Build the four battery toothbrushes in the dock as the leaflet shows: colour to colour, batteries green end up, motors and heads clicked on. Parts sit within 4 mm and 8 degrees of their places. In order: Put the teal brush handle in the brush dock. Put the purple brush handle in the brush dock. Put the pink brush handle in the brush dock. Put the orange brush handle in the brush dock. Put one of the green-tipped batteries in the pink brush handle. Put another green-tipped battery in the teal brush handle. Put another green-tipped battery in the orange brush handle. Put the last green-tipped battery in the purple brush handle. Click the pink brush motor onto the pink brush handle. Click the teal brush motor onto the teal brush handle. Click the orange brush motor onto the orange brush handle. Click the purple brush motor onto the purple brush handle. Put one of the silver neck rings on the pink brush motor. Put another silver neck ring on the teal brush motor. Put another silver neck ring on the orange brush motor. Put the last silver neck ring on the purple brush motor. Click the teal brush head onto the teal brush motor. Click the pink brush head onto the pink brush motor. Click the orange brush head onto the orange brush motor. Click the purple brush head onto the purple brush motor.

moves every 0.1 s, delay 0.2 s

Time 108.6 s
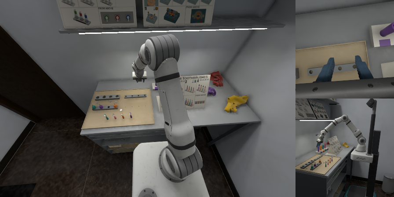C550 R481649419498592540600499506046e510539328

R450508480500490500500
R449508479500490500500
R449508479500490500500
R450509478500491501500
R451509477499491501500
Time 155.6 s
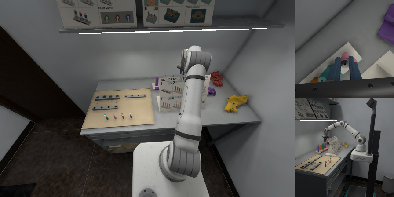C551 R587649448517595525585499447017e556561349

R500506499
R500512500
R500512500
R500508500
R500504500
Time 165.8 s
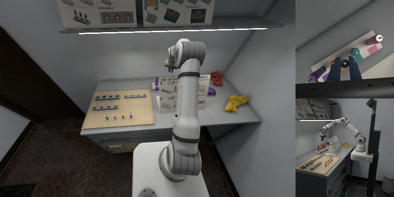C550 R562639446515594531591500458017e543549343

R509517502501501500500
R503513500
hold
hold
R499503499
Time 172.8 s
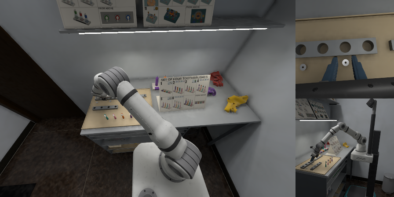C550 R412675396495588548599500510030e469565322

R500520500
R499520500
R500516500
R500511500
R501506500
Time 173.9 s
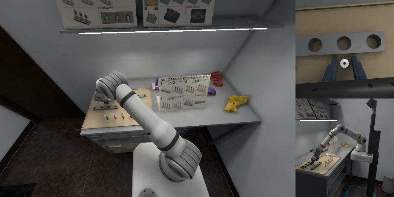C550 R412686396495588548599500510026e466571324

hold
hold
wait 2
R500490500
R502479501
R512471504500501500500
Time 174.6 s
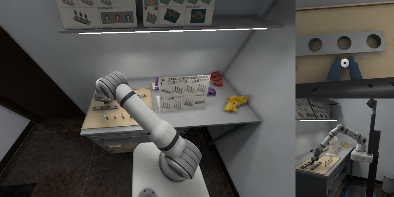C551 R412685396495588548600500510018e467570324

R524471509500502500500
R536476514500503500500
R545482517500504500500
R549485519500504500500
R550486519500505500500
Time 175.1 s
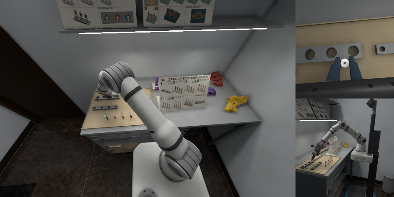C550 R427672402497588548600500506018e477558325

R550486519500505500500
R550485519500505499500
R550485519500505499500
R550486518500505500500
R549486518500505500500
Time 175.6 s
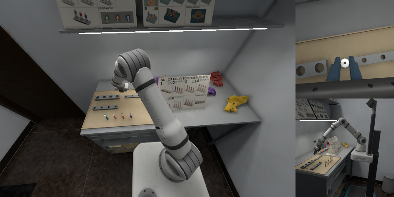C550 R454664412501588548600500497018e492549328

R549485519500506499500
R549485519500506499500
R550485519500505500500
R550486518500505500500
R550485518500506500500
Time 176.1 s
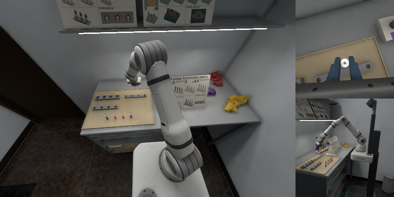C550 R482656422506588548599500487018e506543331

R549485519500505500500
R549485519500505499500
R550485519500505499500
R549485519500505500500
R549486518500505500500
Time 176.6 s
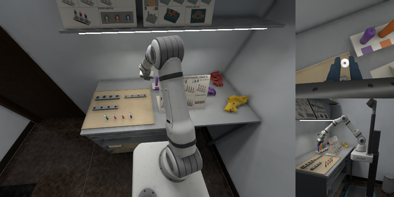C550 R509648432511588547597500478018e520541333

R549485518500505500500
R549485519500505500500
R549487518500505499500
R543493516501504499500
R535500513501503500500
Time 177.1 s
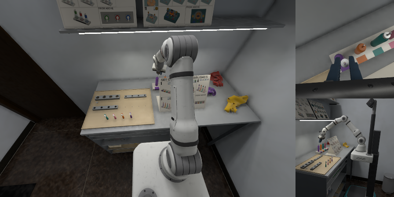C550 R536640442515588545595500469018e531542336

R522509508
R510515504
R503512501
hold
hold
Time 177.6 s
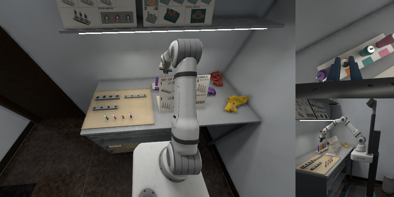C551 R547645446516588545594500466018e536546339

hold
R499503500
R499507500
R500508500
R500507500
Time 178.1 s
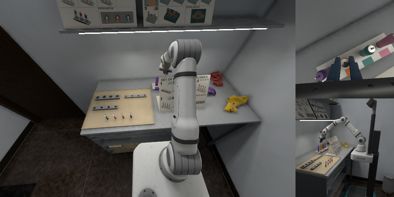C550 R547646446516588545594500466018e536546340

R500504499
hold
hold
hold
R500506500
R500512500
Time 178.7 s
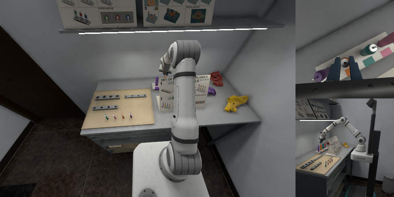C550 R547648446516588545594500466018e536547341

R500512500
R500508500
R500504499
hold
R500500500
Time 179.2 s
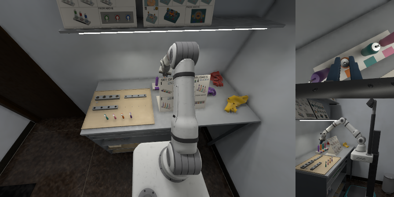C550 R547653446516588545594500466018e536549343

hold
R500500500500500500512
hold
hold
hold
hold
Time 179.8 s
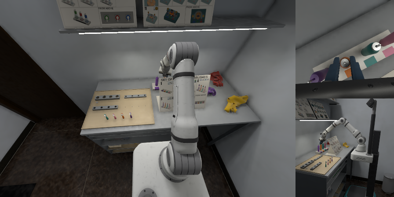C550 R546653446516588545594500466030e536549343

hold
R499488499
R497476498
R488470495499499500500
R476472492499498500500
R463485489499497500500
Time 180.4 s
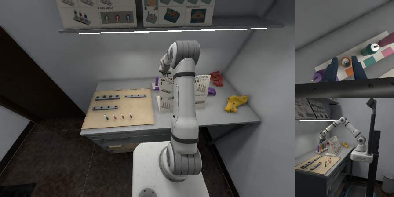C550 R545646445516588545594500466030e535545339

R454500485499496500500
R450508484499496500500
R450511483498496501500
R450511483498495501500
R450511483499495500500
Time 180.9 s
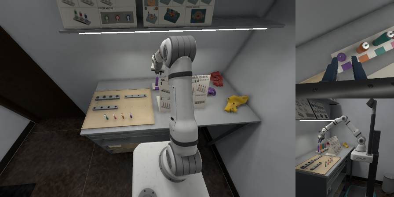C550 R523643438513588545596500473030e525541334

R449511483499495500500
R449512483498494501500
R450512483498494501500
R450512483499495501500
R450511483499495501500
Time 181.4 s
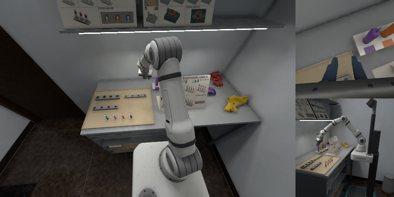C550 R495650429508590543598500482030e512543333

R450511484499495500500
R450511484499495500500
R450512483498495501500
R450511483498495501500
R450511483499495500500
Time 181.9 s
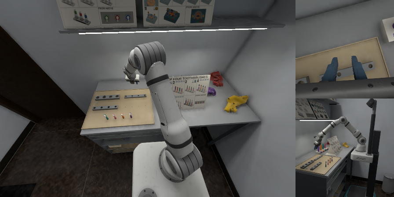C551 R467656421504591542600500492030e499547331

R449511483499495500500
R450511483499495500500
R451511483499495501500
R450511483498495501500
R450511483498496500500
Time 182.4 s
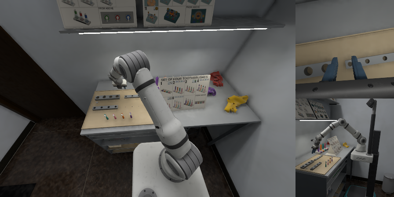C550 R440662412500592540600499501030e484555329

R450512483499496500500
R450512483499496500500
R450511483499496500500
R450511484499497501500
R451511484499497501500
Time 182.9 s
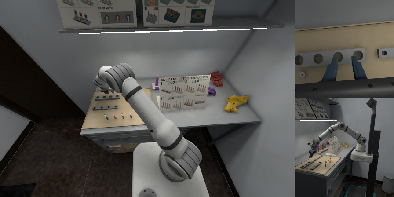C550 R412668403497593537600499509030e470568326

R452511484499497500500
R454510484499497500500
R464508487
R476506492499499501500
R488503496
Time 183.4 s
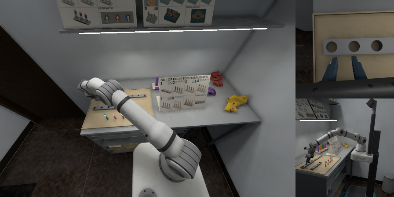C550 R386674394496594535599499514030e458587322

R497501499500499500500
R500499500
hold
hold
hold
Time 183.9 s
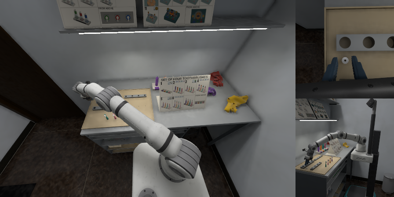C550 R382675393495594534599500515030e456590322

hold
R500500501
hold
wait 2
R500508499
R500516500
